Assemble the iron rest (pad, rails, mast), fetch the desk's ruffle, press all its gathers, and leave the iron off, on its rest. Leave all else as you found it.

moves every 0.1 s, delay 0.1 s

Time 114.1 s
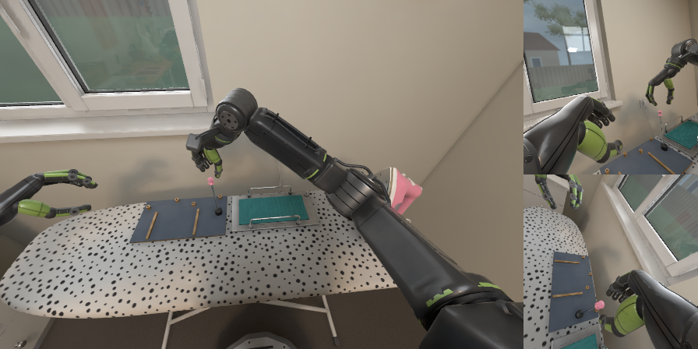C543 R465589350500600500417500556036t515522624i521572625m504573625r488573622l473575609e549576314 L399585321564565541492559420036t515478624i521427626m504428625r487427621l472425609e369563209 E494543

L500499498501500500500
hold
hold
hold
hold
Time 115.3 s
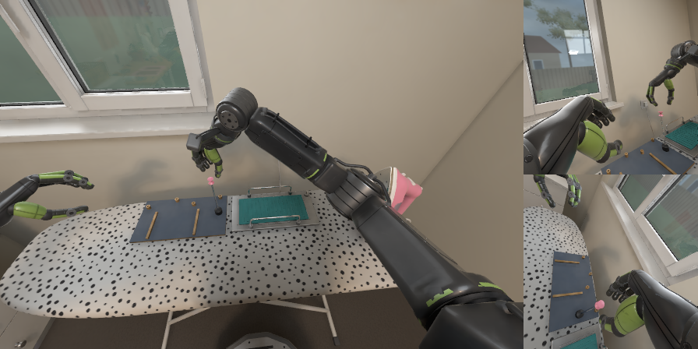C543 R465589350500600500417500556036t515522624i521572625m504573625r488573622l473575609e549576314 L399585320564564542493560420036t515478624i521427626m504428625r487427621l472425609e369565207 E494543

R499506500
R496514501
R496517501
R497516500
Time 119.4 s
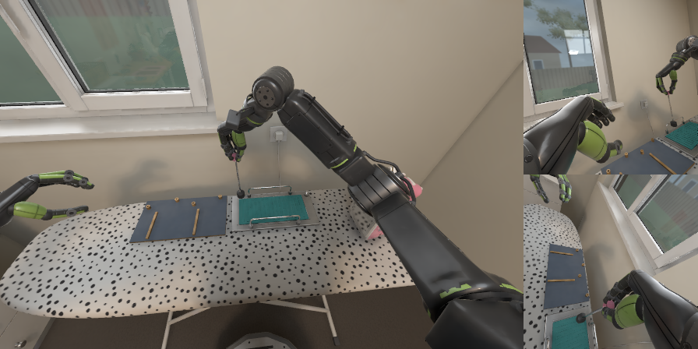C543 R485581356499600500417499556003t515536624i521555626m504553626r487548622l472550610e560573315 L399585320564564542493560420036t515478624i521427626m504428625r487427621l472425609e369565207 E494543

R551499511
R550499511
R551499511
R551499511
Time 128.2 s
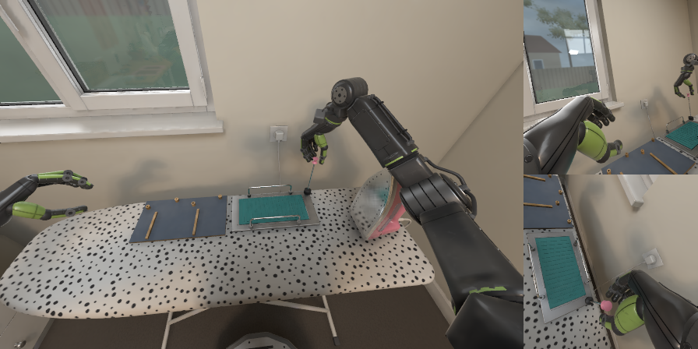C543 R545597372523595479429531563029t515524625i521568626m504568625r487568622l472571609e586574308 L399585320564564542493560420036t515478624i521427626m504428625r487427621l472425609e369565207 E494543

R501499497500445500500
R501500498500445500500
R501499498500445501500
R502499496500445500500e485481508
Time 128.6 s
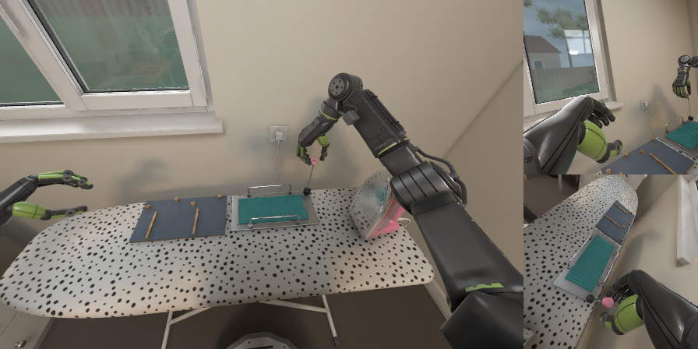C543 R545597372531595503405531491027t515526624i521568626m504568625r487568622l472571609e580569311 L398585320564564542493560420036t515478624i521427626m504428625r487427621l472425609e369565207 E494543

R503499496500445500500e488476506
R504499497500446500500e488473507
R504499498500445501500e490472505
R504499499500446501500e490475503 Le500501501
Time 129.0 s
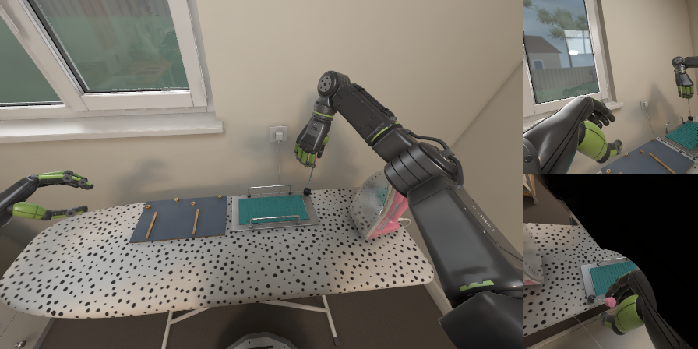C543 R546598372516595527450531419027t515526624i521568626m504568625r487568622l472571609e574557315 L399585320564564543493560420036t515478624i521427626m504428625r487427621l472425609e369565207 E494543

R504498499500446500500e491478502 Le500500501
R503499499499452500500e493483501
R503499499499472500500
R502499499
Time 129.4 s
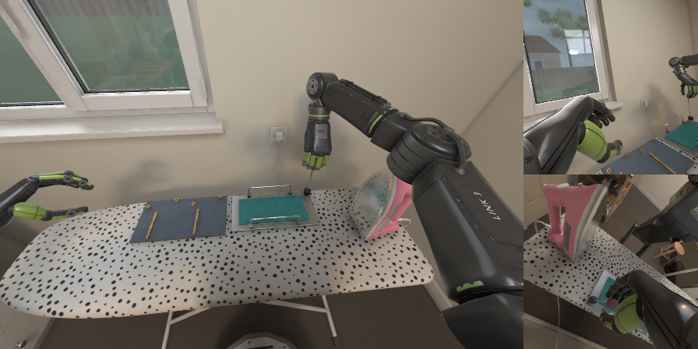C543 R546598373498595531506531405027t515526624i521568626m504568626r487568622l472571609e572551315 L399586320564564542493560420036t515478624i521427626m504428625r487427621l472425609e369565207 E494543

hold
Rm501499499
hold
hold
R497498497t500501500i500499500r500494500l501494500
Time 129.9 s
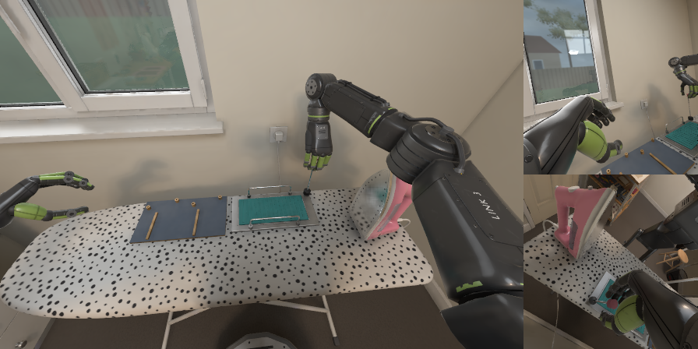C543 R546598373497595531509531405027t515526624i521568626m504568625r487568622l472571609e572551315 L399586320564564542493560420036t515478624i521427626m504428625r487427621l472425609e369565207 E494543

R495498495t500505499i500497499m500499500e499496500
R497498496t501509498i500495499m500498500
Rt501512497i500493498m500497499
hold
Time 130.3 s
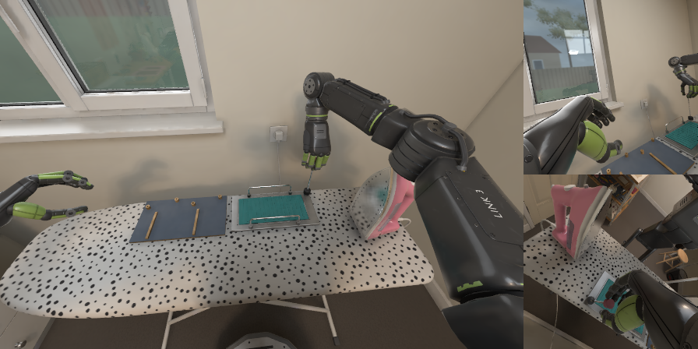C543 R544597372497595531509531405019t516532623i521565625m505567625r487563622l473565610e572549315 L398585320564564543493560420036t515478624i521427626m504428625r487427621l472425609e369565207 E494543

R501499499i500494499m500498500r500499500l500498500
Rt500503499i500495499
R500499499500504500500r500498500
R500500499501524500500t500504500i499494499m500499500l500499500
R500500499501547500500
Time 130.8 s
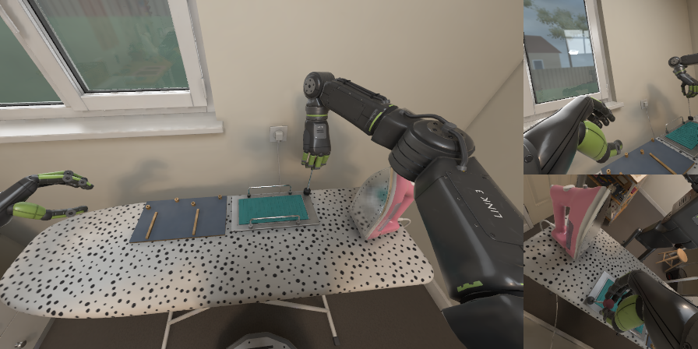C543 R544597372500595531502531405015t515535622i522564625m505565625r487561621l473563609e572550315 L398585320564564543493560420036t515478624i521427626m504428625r487427621l472425609e369565207 E494543

R500500499501557500500t501506499m500498500r500499500l500499500
R499500500501559500500t502507498i499494499m500497500r500498500l500498500e518503494
R499500500501560501500t503508498i500493499
R500499500501561501500t503509497i500493498r500498500l500498500
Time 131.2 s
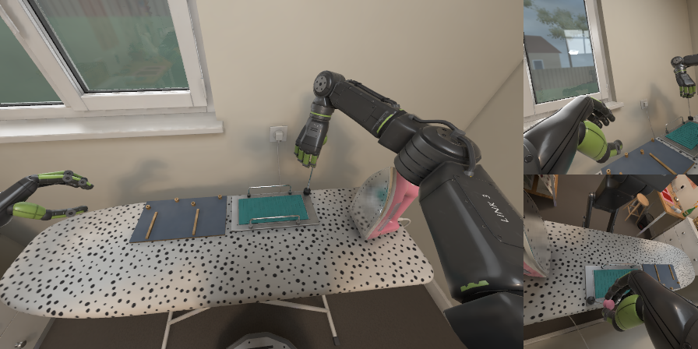C543 R544597372523595522431532435013t515535623i521563625m505562625r487559621l473561609e580552313 L398585320564564543493560420036t515478624i521427626m504428625r487427621l472425609e369565207 E494543

R500499500500559500500i499492498m500498500r500498500l500498500e526501489
R501499500500560500500t503510497
R501499500501561500500i499493498
R502499500501561500500e522496489
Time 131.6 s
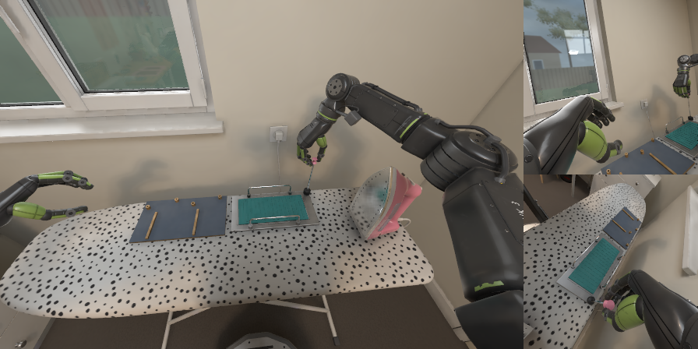C543 R544597371531595499405531502012t514534623i521562625m505561625r487557622l473559609e588552310 L398585320564564542493560420036t515478624i521427626m504428625r487427621l472425609e369565207 E494543

R502499500501559500500
R502499499501557500500
R502499499500557500500e507490495
R502499499500557499500
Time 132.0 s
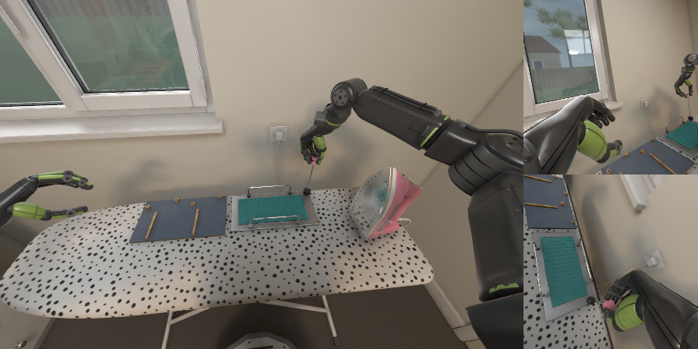C543 R544597371515595474449530581012t515535623i521562625m504561625r487557621l473559609e596549305 L398585320564564542493560420036t515478624i521427626m504428625r487427621l472425609e369565207 E494543

R502499498500558499500
R502499498500560499500
R503499498500559499500e486491507
R502499497499559499500 Le499496502
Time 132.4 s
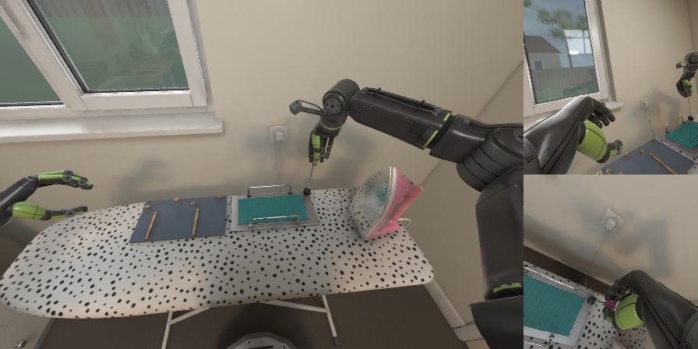C543 R544597371493595470519531593011t515536623i521562625m504562625r487557621l473559609e595547305 L398585320564564542493560420036t515478624i521427626m504428625r487427621l472425609e369565207 E494543

R502499497499560499500
R501499497499561499500t503508498m500496498
R501499496499560499500
R500498496499560499500e474503511
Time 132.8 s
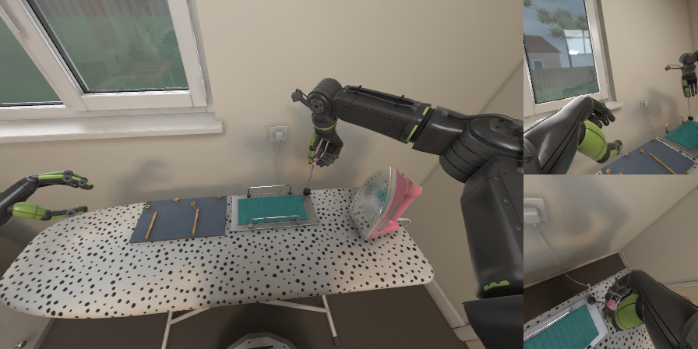C543 R544597371470595490589531534011t516536623i521563626m504562625r487557621l473559609e585545310 L398585320564564542493560420036t515478624i521427626m504428625r487427621l472425609e369564207 E494543

R500499496499560500500e474496510
R499499496499558500500e475488507
R499498496499540499500e481489504
R499498498499517499500
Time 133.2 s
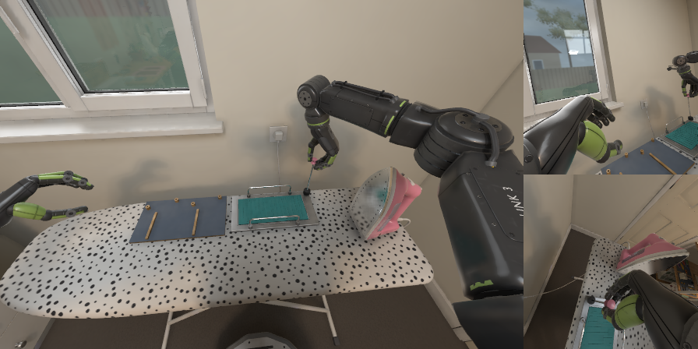C543 R544597371472595515584532456011t517536623i521563626m504562625r487557621l473559609e577542313 L398585320564564543493560420036t515478624i521427626m504428625r487427621l472425609e369564207 E494543

Ri499491497m500498499
hold
R500499498500499501500t501506498i499492498m500499500
Rt500503499i500497499
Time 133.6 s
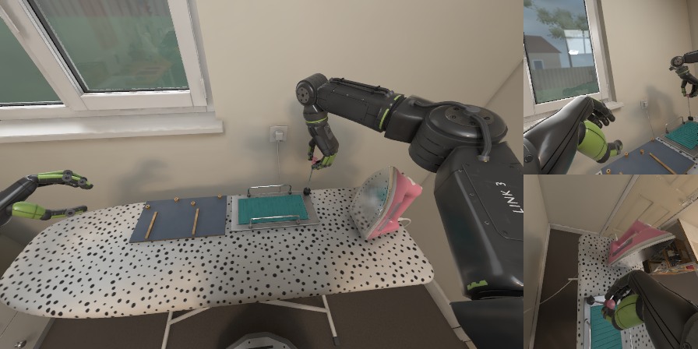C543 R544597371474595517581531450011t517536623i521563625m504561624r487557621l473559609e576542313 L398585320564564542493560420036t515478624i521427626m504428625r487427621l472425609e369564207 E494543

R499498498500498501500t500499500i500501500m500501500r500501500l500501500
R500498498500494500500t500497500i500503500m500503500r500503500l500503500
R502499499499489500500t500495500i500504500m500505500r500505500l500505500
R503499500499473500500t499492500i500504499m500506500r500510500l500511500
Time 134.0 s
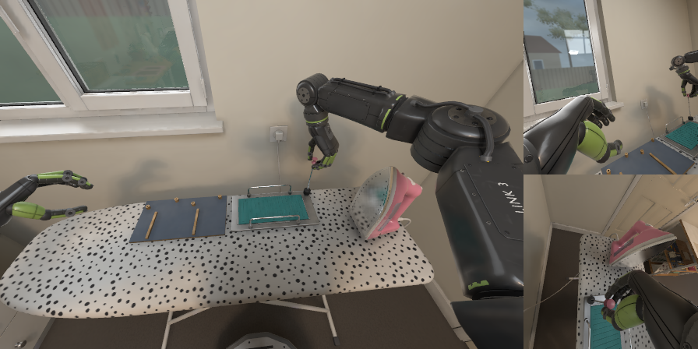C543 R544597371473595515583531455015t517534623i522566626m504563625r487559621l473561609e577542313 L398585320564564542493560420036t515478624i521427626m504428625r487427621l472425609e369564207 E494543

R503499501500454500500t499493501m500503501l500508500
R502499501500444500500i499500500l500506500e519494492
R501499501500442500500
R500499501500441500500r500501500
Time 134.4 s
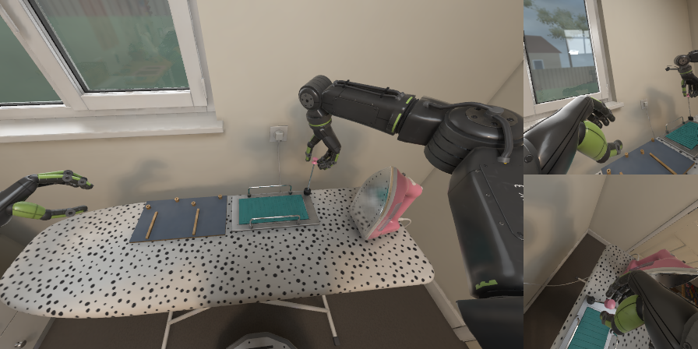C543 R544597371470595495593531517026t516527624i521569625m504568626r487568621l473570610e585540310 L399585320564564542493560420036t515478624i521427626m504428625r487427621l472425609e369564207 E494543

R499499501500441500500
R498499500499442501500e518501491
R498499500499441501500t499499500
R499499499500441500500
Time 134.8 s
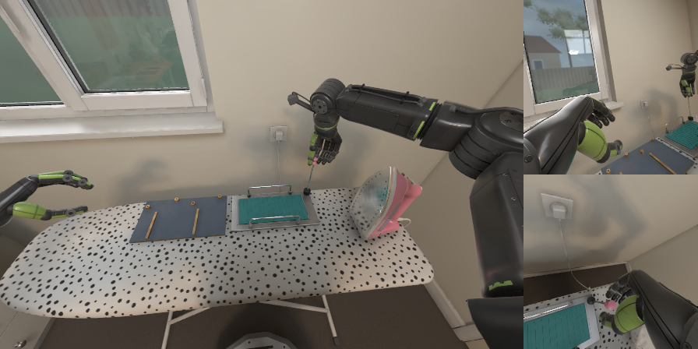C543 R544597371482595475555531578026t516526624i521568625m504567626r487568622l473570610e591541307 L398585320564564542493560420036t515478624i521427626m504428625r487427621l472425609e369564207 E494543

R499500498500441500500
R499499498500442501500e506509498
R499499498500444501500
R499499497500444501500
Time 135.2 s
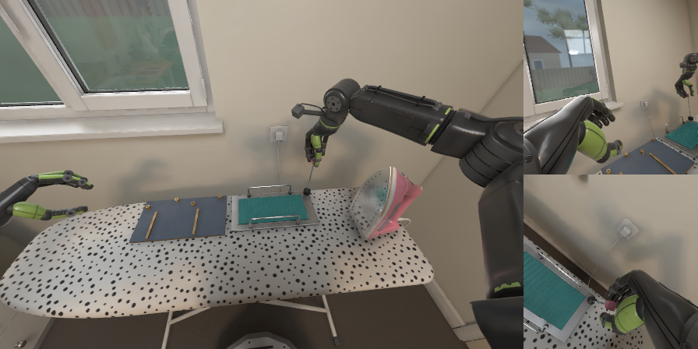C543 R544597371511595471466531589027t515526624i521568625m504567626r487568622l473570610e595546305 L398585320564564542493560420036t515478624i521427626m504428625r487427621l472425609e369564207 E494543

R500500497500444500500e493508504
R500500497500443500500
R501499496500442500500
R501499496500441501500
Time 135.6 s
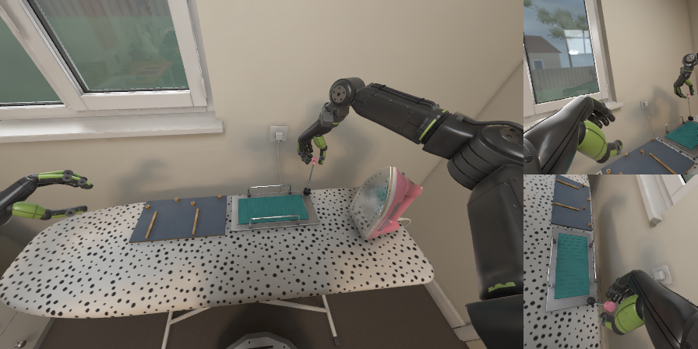C543 R544597371528595486416531544027t515525624i521568625m504567626r487568622l473570610e592548307 L398585320564564542493560420036t515478624i521427626m504428625r487427621l472425609e369564207 E494543

R502499497500441501500e476501511
R503499497500441500500
R503498497500442500500
R503500497500442500500
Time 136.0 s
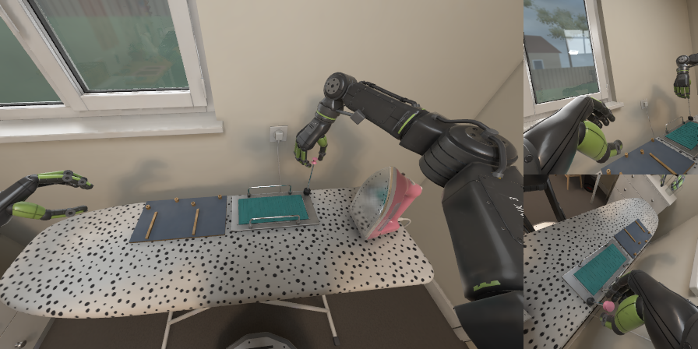C543 R544597371527595516417531454027t515525624i521568625m504567626r487568622l473570610e581550313 L398585320564564542493560420036t515478624i521427626m504428625r487427621l472425609e369564207 E494543

R504499498500441500500e477496507
R504499498500441500500e481495506
R504498499500442500500e486495504
R504500499500457499500e493496501
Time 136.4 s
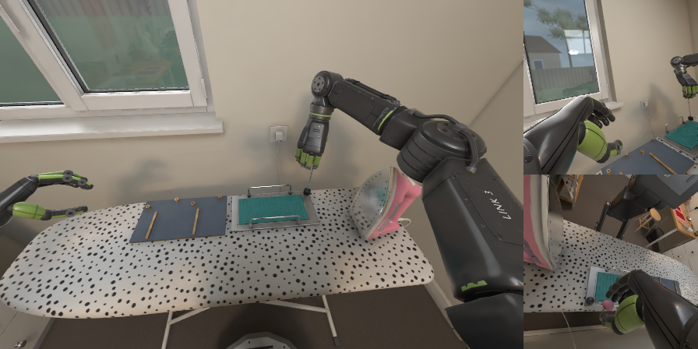C543 R544597371508595530473531409027t515525624i521568625m504567626r487568622l473570610e575549314 L398585320564564542493560420036t515478624i521427626m504428625r487427621l472425609e369564207 E494543

R502499499500480499500
hold
hold
hold
